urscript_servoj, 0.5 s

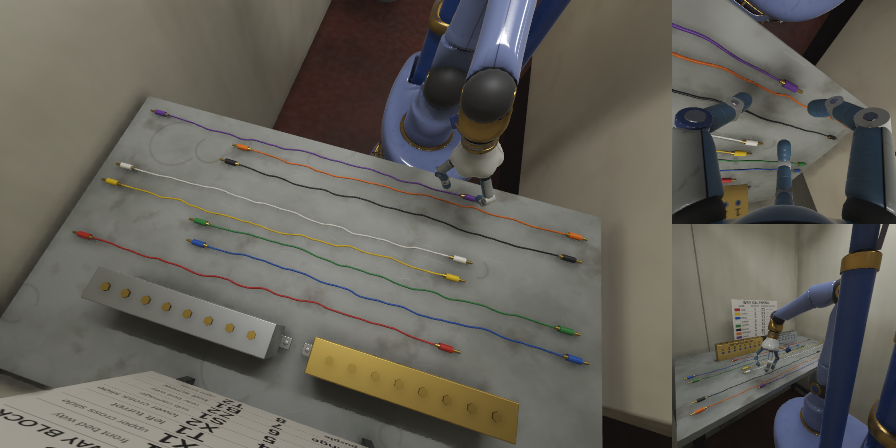R joints -1 -14 3 129 21 66 -98, 316 102 89, -2 32 -95, -5 95 32, 66, tips 0 -49 147, 32 19 140, -32 19 140. Torso joints 397. Base. Camera 706 -96 676, -34 -9 -94, -30 95 2
servoj([-0.0215, -0.2448, 0.0560, 2.2564, 0.3687, 1.1524, -1.7074])
rq_move(136)
set_thumb([0.000, -0.049, 0.147])
set_index([0.032, 0.019, 0.140])
set_middle([-0.032, 0.019, 0.140])
set_torso([0.397])
set_base([0.000, 0.000, 0.0000])

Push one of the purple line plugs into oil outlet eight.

servoj([-0.0746, -0.2067, 0.0784, 2.4001, 0.4946, 0.9686, -1.7735])
rq_move(198)
set_thumb([0.000, -0.027, 0.133])
set_index([0.019, 0.010, 0.133])
set_middle([-0.019, 0.010, 0.133])
